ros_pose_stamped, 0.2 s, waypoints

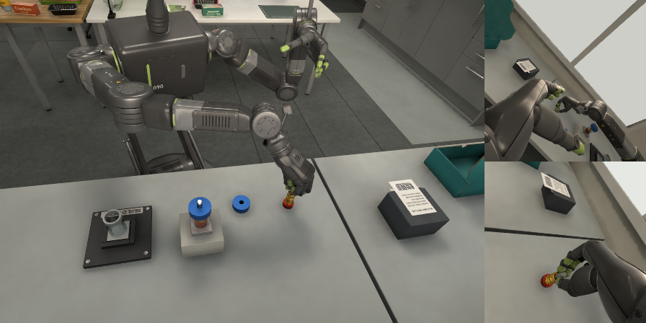R 649 144 84, 0 0 -100, 84 54 0, 6, tips 15 35 125, 24 57 126, 6 56 126, -10 41 66, -22 39 60. L 410 297 313, 36 -92 -16, -92 -38 8, 96, tips 15 12 123, 21 -106 124, 4 -106 125, -13 -107 122, -28 -104 102. Camera 961 -248 668, -57 39 -72, 50 86 7
right_pose: {position: {x: 0.6493, y: 0.1439, z: 0.0836}, orientation: {x: 0.482, y: 0.876, z: 0.000, w: 0.003}}
right_gripper: {position: 0.0065}
right_thumb: {thumb_x: 0.0152, thumb_y: 0.0351, thumb_z: 0.1249}
right_index: {index_x: 0.0239, index_y: 0.0570, index_z: 0.1257}
right_middle: {middle_x: 0.0063, middle_y: 0.0560, middle_z: 0.1257}
right_ring: {ring_x: -0.0099, ring_y: 0.0405, ring_z: 0.0662}
right_little: {little_x: -0.0216, little_y: 0.0390, little_z: 0.0599}
left_pose: {position: {x: 0.4101, y: 0.2969, z: 0.3128}, orientation: {x: 0.648, y: -0.403, z: 0.519, w: 0.385}}
left_gripper: {position: 0.0960}
left_thumb: {thumb_x: 0.0150, thumb_y: 0.0119, thumb_z: 0.1231}
left_index: {index_x: 0.0211, index_y: -0.1056, index_z: 0.1242}
left_middle: {middle_x: 0.0040, middle_y: -0.1062, middle_z: 0.1253}
left_ring: {ring_x: -0.0126, ring_y: -0.1069, ring_z: 0.1215}
left_little: {little_x: -0.0282, little_y: -0.1044, little_z: 0.1022}

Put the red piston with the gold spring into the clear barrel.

right_pose: {position: {x: 0.6493, y: 0.1440, z: 0.0844}, orientation: {x: 0.482, y: 0.876, z: 0.000, w: 0.003}}
right_gripper: {position: 0.0000}
right_thumb: {thumb_x: 0.0153, thumb_y: 0.0368, thumb_z: 0.1242}
right_index: {index_x: 0.0235, index_y: 0.0530, index_z: 0.1252}
right_middle: {middle_x: 0.0063, middle_y: 0.0526, middle_z: 0.1252}
right_ring: {ring_x: -0.0099, ring_y: 0.0405, ring_z: 0.0663}
right_little: {little_x: -0.0214, little_y: 0.0390, little_z: 0.0599}
left_pose: {position: {x: 0.4102, y: 0.2970, z: 0.3127}, orientation: {x: 0.648, y: -0.403, z: 0.520, w: 0.384}}
